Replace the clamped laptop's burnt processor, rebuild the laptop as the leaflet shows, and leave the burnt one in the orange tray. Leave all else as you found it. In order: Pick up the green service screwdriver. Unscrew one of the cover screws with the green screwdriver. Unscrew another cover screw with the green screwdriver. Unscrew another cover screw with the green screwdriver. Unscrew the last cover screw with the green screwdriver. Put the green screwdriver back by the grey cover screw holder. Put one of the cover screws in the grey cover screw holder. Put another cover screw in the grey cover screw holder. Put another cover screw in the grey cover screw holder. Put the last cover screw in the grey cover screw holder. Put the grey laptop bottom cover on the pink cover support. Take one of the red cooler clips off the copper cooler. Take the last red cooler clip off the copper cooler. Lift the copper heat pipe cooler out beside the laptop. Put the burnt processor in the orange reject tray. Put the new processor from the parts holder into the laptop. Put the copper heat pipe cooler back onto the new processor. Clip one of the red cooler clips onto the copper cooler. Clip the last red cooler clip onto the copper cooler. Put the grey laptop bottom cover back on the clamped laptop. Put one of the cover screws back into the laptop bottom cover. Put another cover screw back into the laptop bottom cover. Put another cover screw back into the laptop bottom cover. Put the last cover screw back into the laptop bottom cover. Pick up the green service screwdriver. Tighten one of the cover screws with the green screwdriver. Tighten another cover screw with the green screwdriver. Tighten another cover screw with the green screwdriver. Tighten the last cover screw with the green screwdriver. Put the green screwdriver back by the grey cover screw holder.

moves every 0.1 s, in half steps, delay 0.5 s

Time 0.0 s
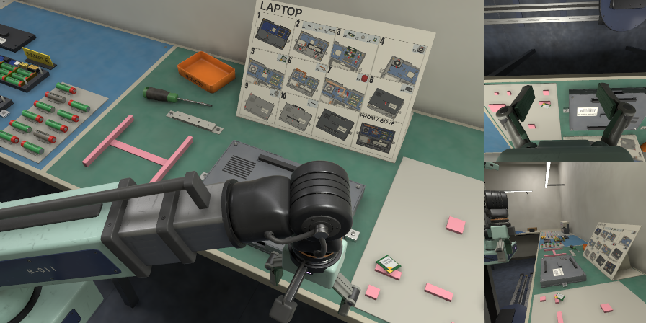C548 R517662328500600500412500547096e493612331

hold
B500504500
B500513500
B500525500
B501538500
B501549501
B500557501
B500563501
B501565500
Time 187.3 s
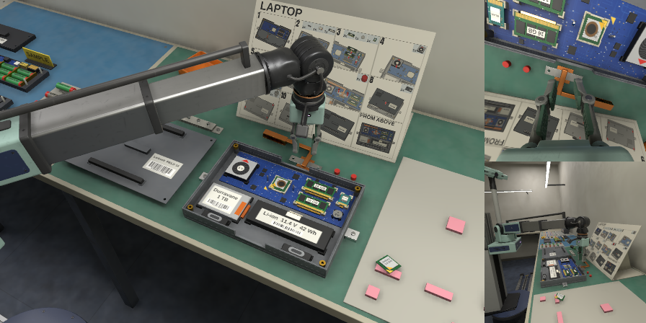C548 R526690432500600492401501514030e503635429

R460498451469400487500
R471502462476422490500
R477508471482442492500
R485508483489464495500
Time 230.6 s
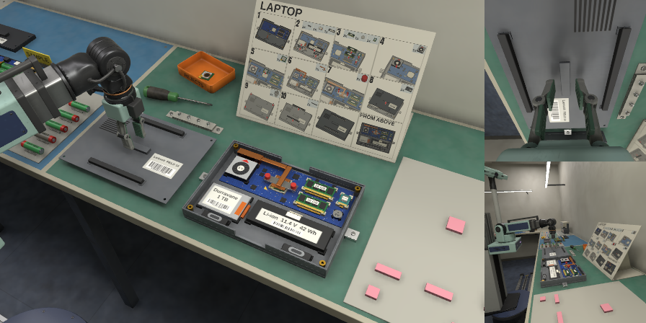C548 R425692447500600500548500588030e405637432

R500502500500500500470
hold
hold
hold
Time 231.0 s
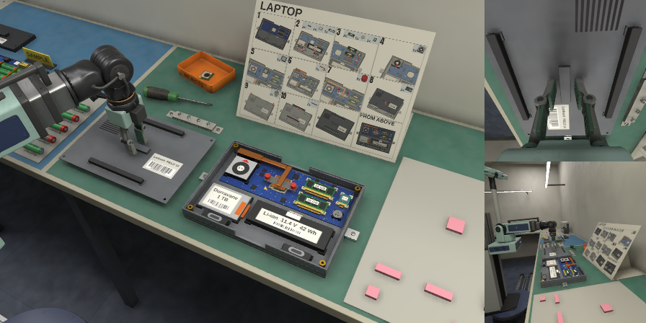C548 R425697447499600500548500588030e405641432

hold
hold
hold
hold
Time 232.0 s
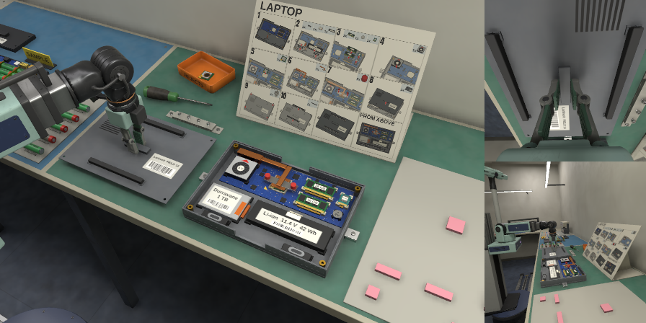C548 R425697447499600500548500588017e405641432

R639494422
R642498421
R642498421
R642498421
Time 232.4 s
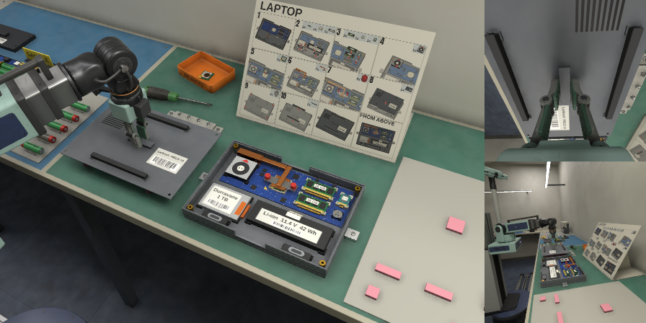C548 R431690444499600500548500588017e411635430

R642498421
R642498421
R643498423
R641498422
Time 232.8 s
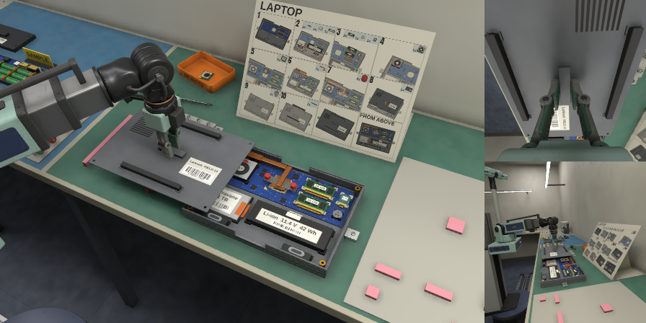C548 R452688432499600500548500588017e430633421

R638498423
R632498427
R611506438
R585512453
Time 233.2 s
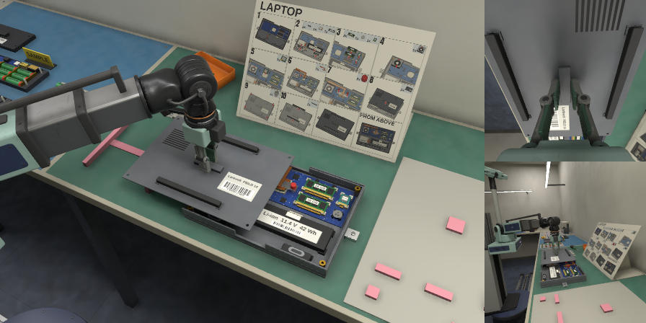C548 R471688422499600500548500588017e451633412

R551514471
R526508485
hold
hold
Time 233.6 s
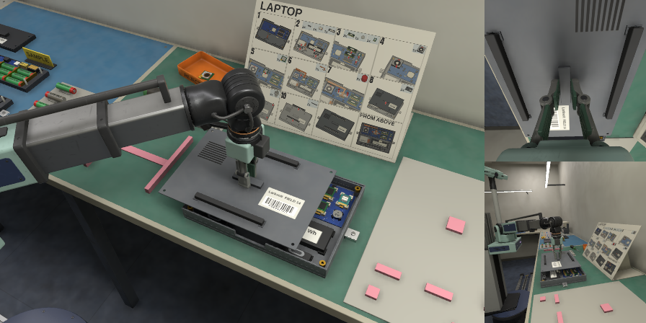C548 R493688410499600500548500588017e472633403

hold
R500504500
R502510501
R502516501
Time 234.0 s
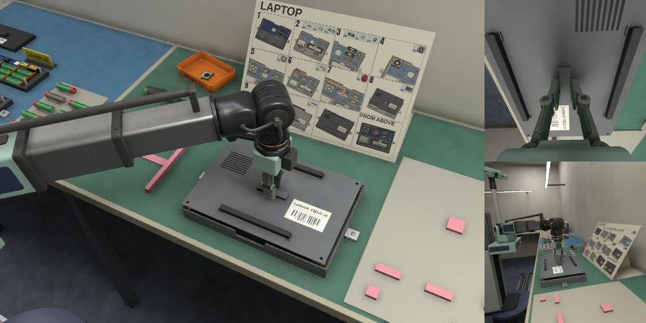C548 R507690402499600500548500588017e482635398

R502516501
R500510500
hold
hold
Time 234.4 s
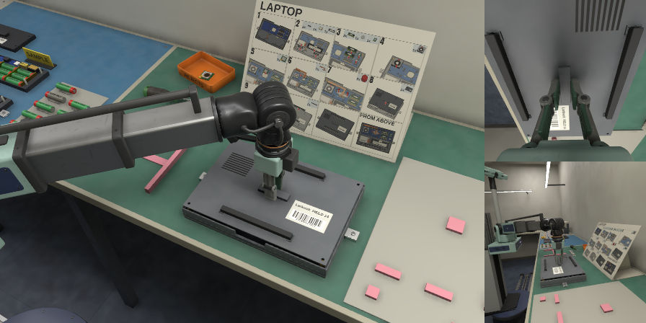C548 R507690402499600500548500588017e483635398

R500502500500500500514
hold
hold
hold
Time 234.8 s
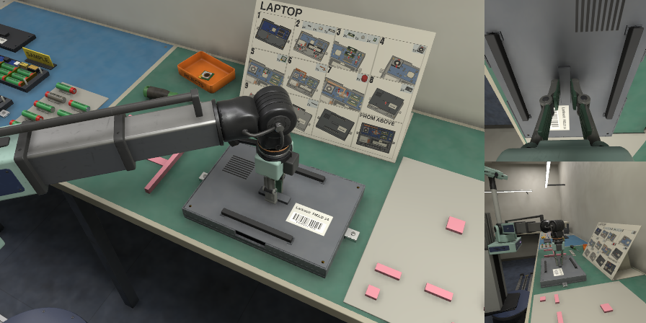C548 R507693402499600500548500588017e483637398

hold
hold
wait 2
R485482520
R469466543
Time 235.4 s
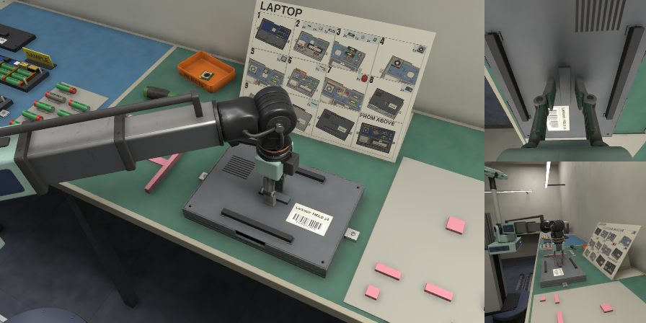C548 R507693402499600500548500588031e483637398

R441466579
R420478609501500498484
R405492629
R398498640
R397500641
R397500643
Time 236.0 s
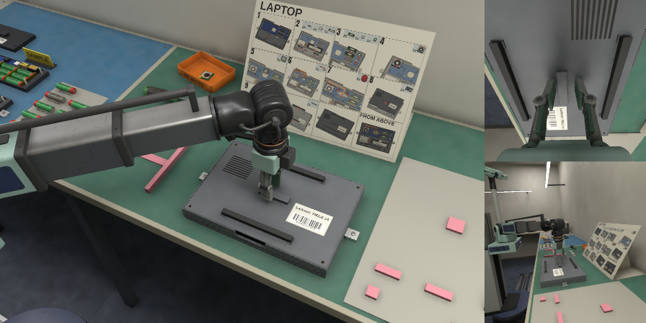C548 R506691404499600500548500588031e481636400

R397500643
R397500643
R397500643
R397500643
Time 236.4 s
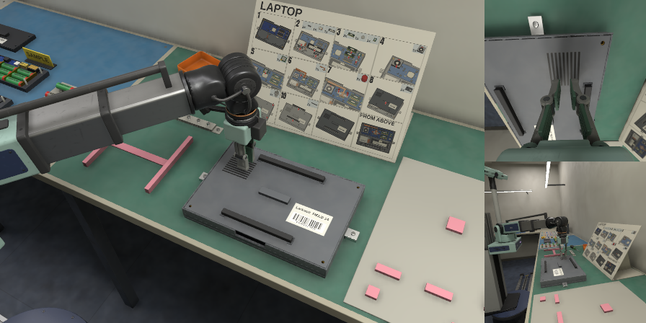C548 R490689425500600500548500588015e468634415

R398504640
R405512629
R426534599
R451554566
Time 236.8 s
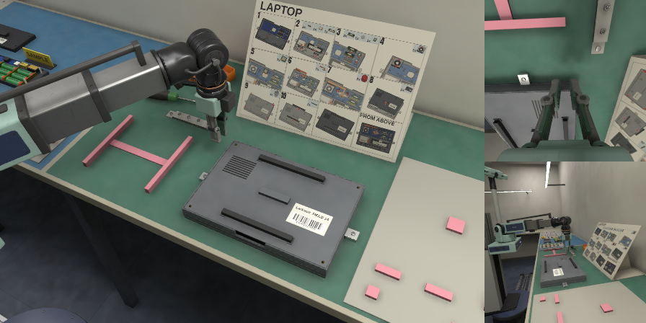C548 R476689445501600500548500588015e454634434

R475558535
R489548515
hold
R499516502500500500484
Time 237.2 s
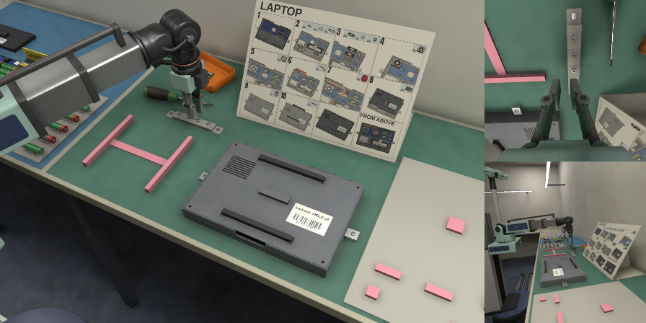C548 R459690469501600500548500588015e440634452

hold
R500502500
hold
hold
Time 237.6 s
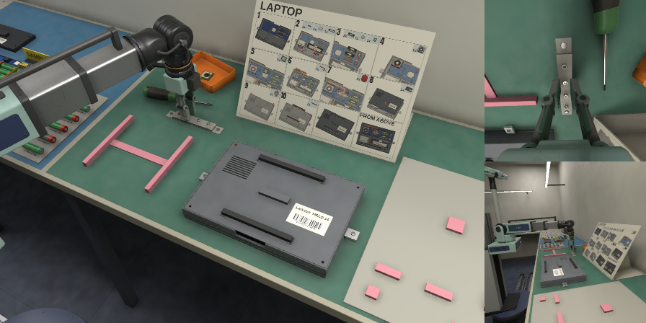C548 R455698475500600500548500588015e435641459

hold
hold
hold
R500468500
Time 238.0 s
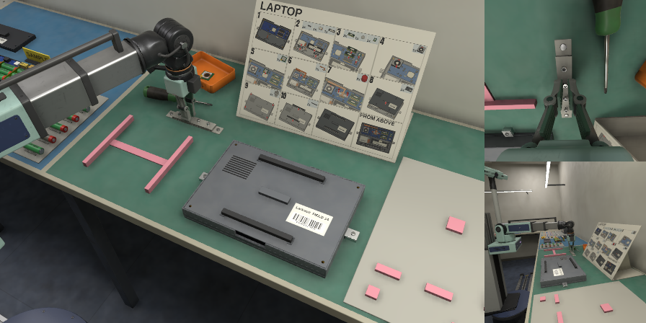C548 R455699475500600500548500588008e435642459

R501438498
R500422489500490500500
R502430475500476500500
R504454454499454502500
R505476431500430500500
R509490402500402500500
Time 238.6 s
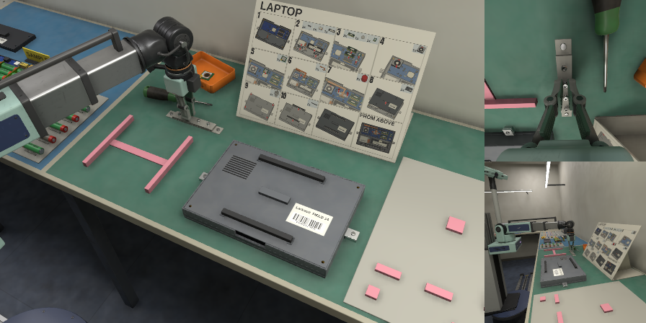C548 R455698475500600500548500588007e435642459

R511498376500378500500
R512500362500364500500
R513500356498358499500
R513500356498354499500
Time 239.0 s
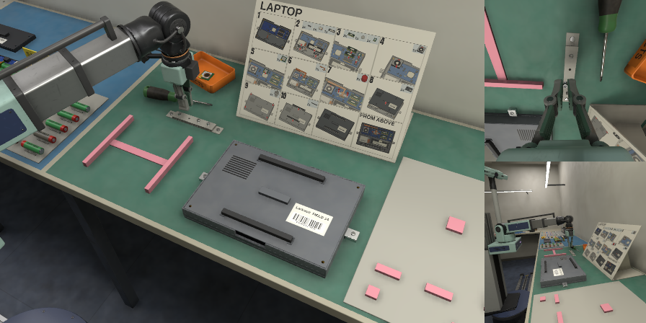C548 R455687471500600500535500594007e435632457

R513500356498354499500
R513500356498354499500
R513500356498354499500
R513500356498354499500
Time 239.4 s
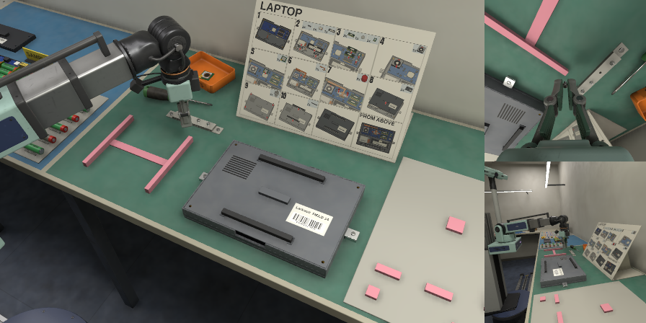C548 R456686455500600501482499598007e435632441

R515500356498354499500
R513500371498366499500
R510500389500386500500
R508508414500410500500
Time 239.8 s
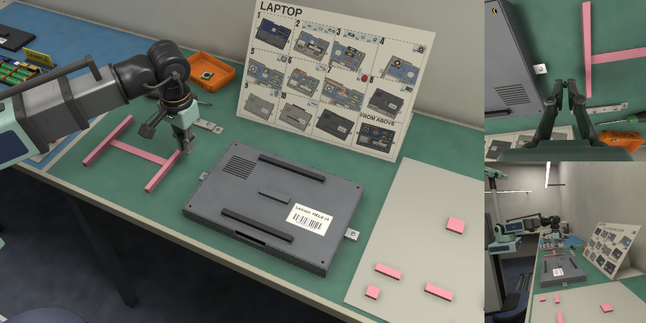C548 R459686430500600501413500550007e436632422

R505516437498434499500
R504518460498458499500
R502514479
R501508492500490500500
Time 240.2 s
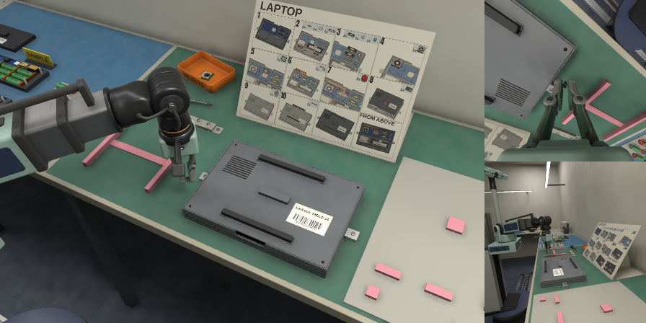C548 R461686408500600501403500478007e437632404

hold
hold
hold
R500508500
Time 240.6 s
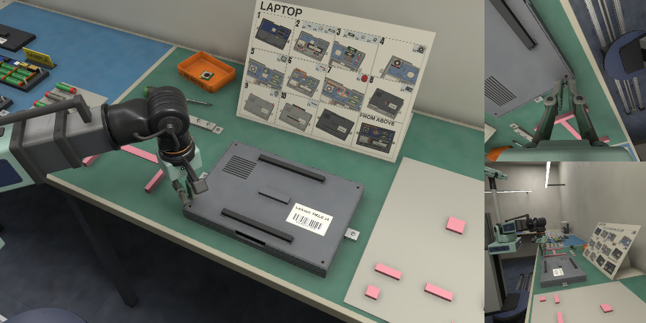C548 R462688399500600500416500445007e437633394

R501516498
R501520498
R501518498
R500512500
hold
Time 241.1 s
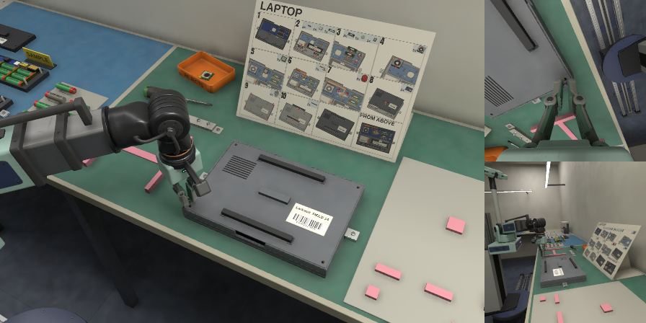C548 R462689398500600500418500443007e437634393

hold
hold
hold
R500502500
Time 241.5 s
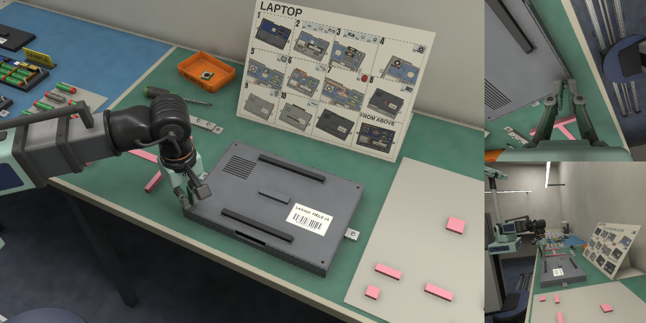C548 R462691398500600500418500443007e437636393

R500504500500508500500
R500504500500550500500
R500502500500598500500
R500500500500636500500
R500500500500654500500
R500500500500662500500
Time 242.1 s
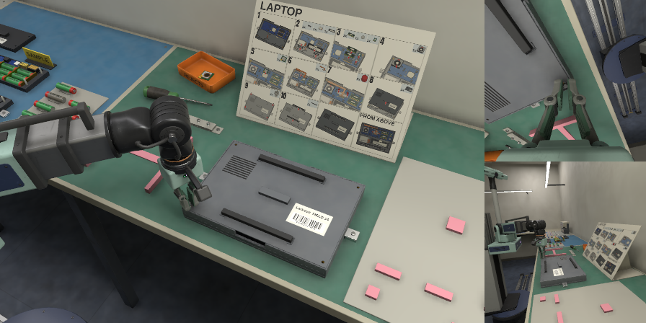C548 R462692398500600500418500443007e437637393

R500500500500664500500
R500500500500666500500
R500500500500666500500
R500500500500666500500
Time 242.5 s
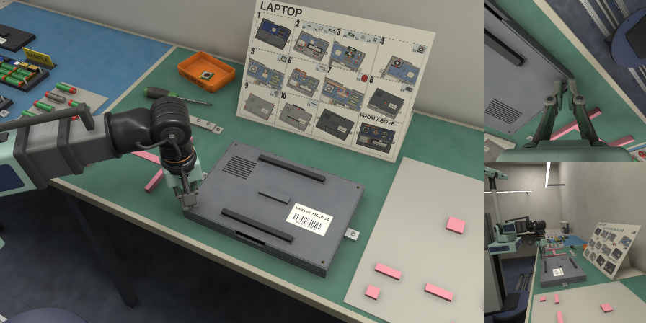C548 R462693398500600500402500479007e437637393

R500500500500666500500
R500500500500668500500
R500500500500668500500
R500500500500668500500
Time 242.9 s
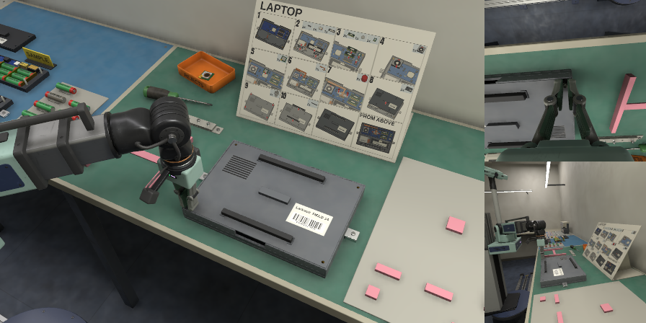C548 R462693398500600500420500560007e437637393

R500500500500666500500
R500500500500666500500
R500500500500666500500
R500500500500666500500
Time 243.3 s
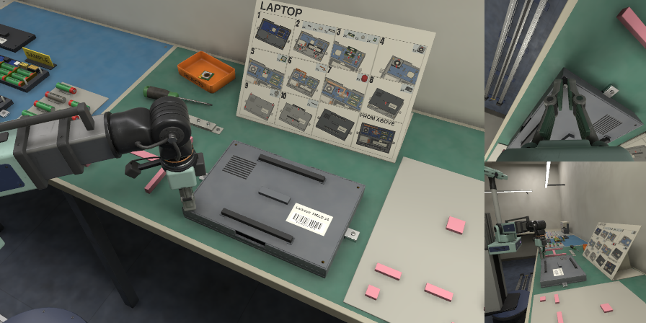C548 R462693398500600500485500599007e437637393

R500500500500666500500
R500500500500666500500
R500500500500668500500
R500500500500668500500
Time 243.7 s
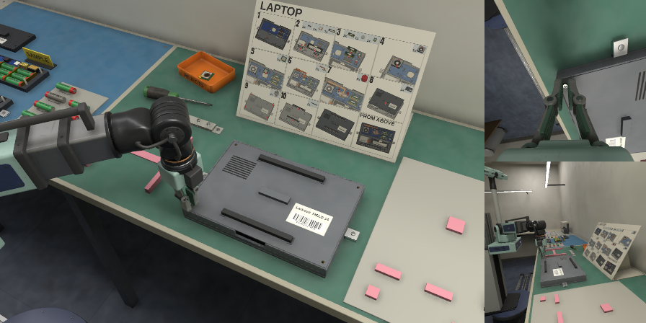C548 R462693398500600500576500565007e437637393

R500500500500660500510
R500500500500618500508
hold
R500500500
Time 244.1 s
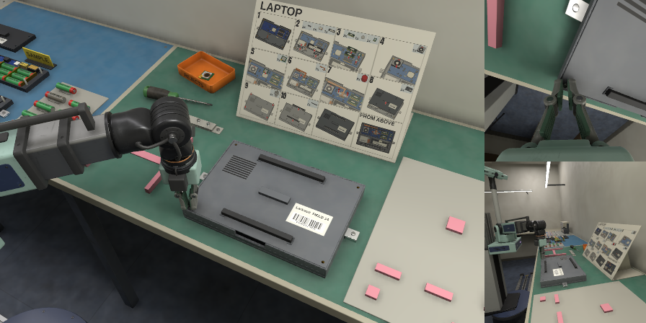C548 R462693398500600500599500483007e437637393

hold
hold
hold
hold
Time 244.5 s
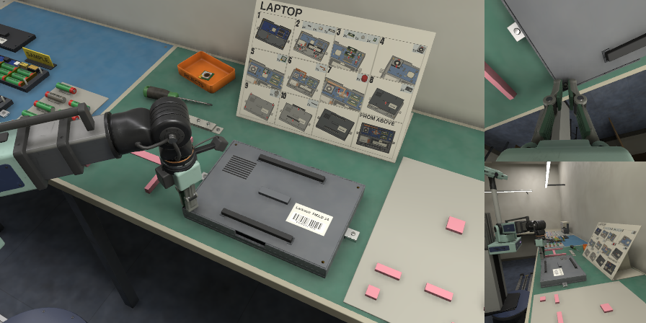C548 R462693398500600500553500415016e437637393

hold
hold
R499484513500490500500
R499470528500476500500
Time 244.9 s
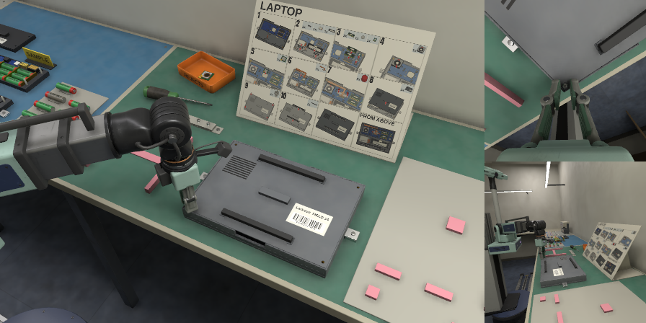C548 R462693398500600500542500409015e437637393

R500470552500456500500
R501480576500436500500
R500492608500408500500
R499498636500384500500
R499500658500364500500
R499500669500354500500
R498500675500348500500
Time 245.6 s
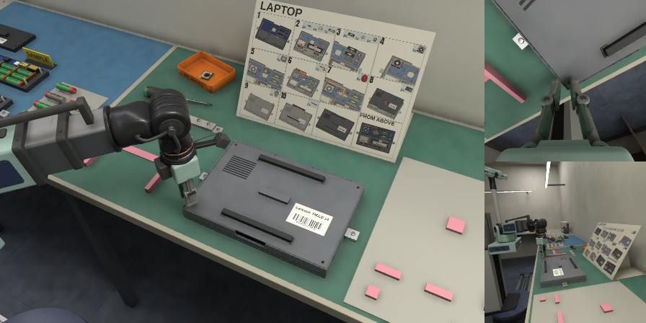C548 R462690401500600500551500414015e437635396

R498500675502348501500
R498500666502356501500
R498500651502370501500
R497500622502394501500
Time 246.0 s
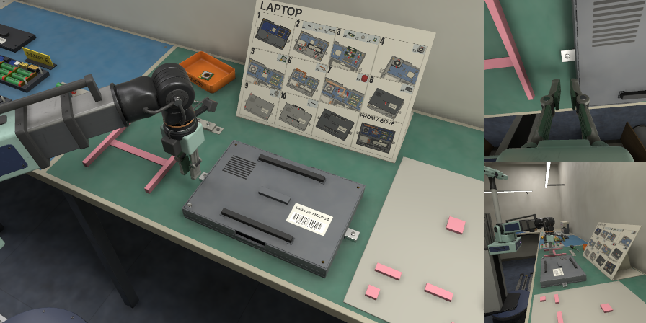C548 R462689420500600500589500454015e438634412

R498502597502416501500
R498506577502432501500
R498514566500442500500
R500534552500454500500
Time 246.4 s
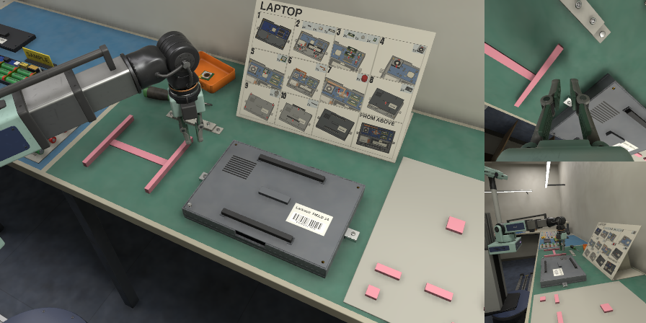C548 R462689447500600499595500532015e440634435

R499552539500468500500
R500554522500482500500
R500544511
R500528504
